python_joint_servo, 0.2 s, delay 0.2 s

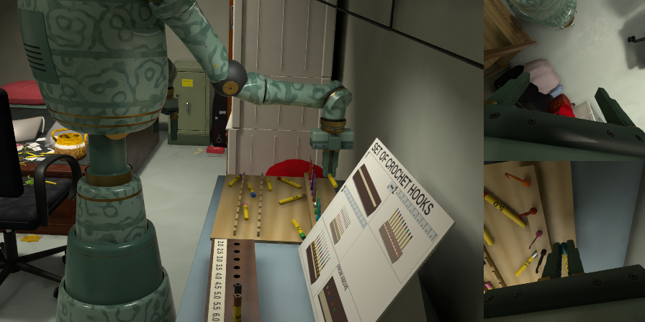R joints 36 -4 38 57 9 -101 127, 482 -365 74, 1 1 -100, 82 -57 1, 11. L joints -6 3 -8 109 46 -125 53, 300 211 83, 0 0 -100, 0 100 0, 110. Torso joints 501. Base. Camera -597 -1326 566, 59 74 -31, 78 -62 2
right.servo_j([0.628, -0.065, 0.665, 1.000, 0.155, -1.762, 2.220])
right.gripper.move(0.011)
left.servo_j([-0.113, 0.056, -0.145, 1.895, 0.796, -2.175, 0.920])
left.gripper.move(0.110)
torso.move(0.501)
base.move(0.000, 0.000, 0.000)

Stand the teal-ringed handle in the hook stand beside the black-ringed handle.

right.servo_j([0.488, -0.035, 0.715, 1.364, 0.448, -2.134, 1.626])
right.gripper.move(0.000)
left.servo_j([-0.113, 0.055, -0.144, 1.898, 0.798, -2.180, 0.921])
torso.move(0.500)
